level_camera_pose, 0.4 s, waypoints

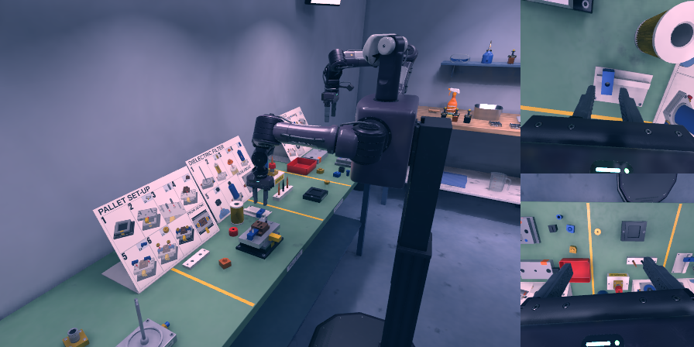R 332 388 1594, 0 100 0, -43 0 -90, 110. L -10 690 1304, 0 100 0, -89 0 45, 36. Base. Camera 766, -1 39 92, 100 2 0
R583597648500600500457500410110 L497673576500600500411500545036 B500500500

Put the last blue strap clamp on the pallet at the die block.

L497684576500600500411500545036
